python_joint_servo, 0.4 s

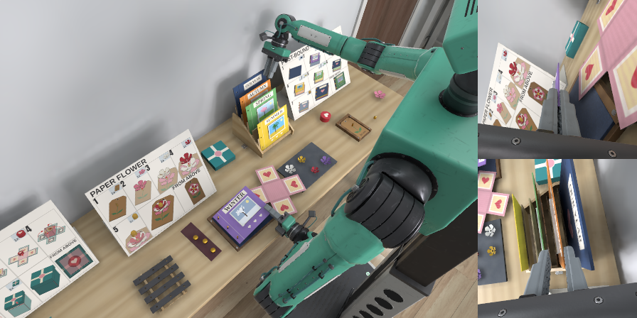R joints 48 34 -34 57 -102 91 -72, 698 -350 1071, -3 51 -86, 97 -19 -14, 18. L joints 16 24 -99 78 101 81 49, 393 80 867, 99 -15 -3, -6 -20 -98, 2. Torso joints 911. Base. Camera 112 671 2068, 34 -48 -81, -80 -60 1
right.servo_j([0.830, 0.601, -0.590, 0.987, -1.788, 1.584, -1.260])
right.gripper.move(0.018)
left.servo_j([0.283, 0.424, -1.720, 1.367, 1.758, 1.408, 0.854])
left.gripper.move(0.002)
torso.move(0.911)
base.move(0.000, 0.000, 0.000)

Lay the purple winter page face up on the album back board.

left.servo_j([0.283, 0.425, -1.719, 1.369, 1.759, 1.407, 0.852])
left.gripper.move(0.018)
